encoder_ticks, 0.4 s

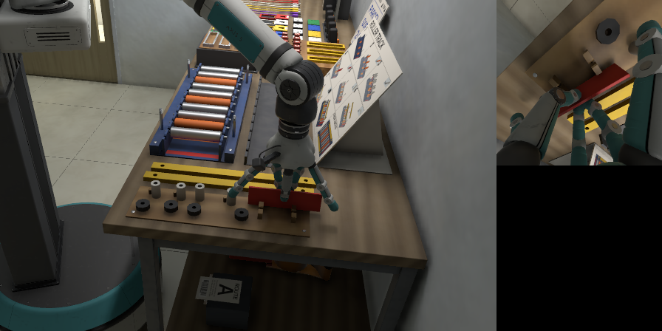R joints 49 74 45 0 61 -116, 536 -547 843, 0 0 -100, 38 92 0, 1, tips 0 -8 146, 107 -34 134, 5 7 147, -6 7 147, -102 -33 138. Torso joints 728. Base. Camera 221 -1242 1425, 26 78 -56, 96 -27 6
2605,2888,2559,2046,2745,724,1,0,-8,146,107,-34,134,5,7,147,-6,7,147,-102,-33,138,728,0,0,2048

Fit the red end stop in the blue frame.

2603,2796,2651,2047,2744,726,11,0,14,131,97,-31,141,-9,-12,132,8,-9,133,-100,-32,140,728,0,0,2048
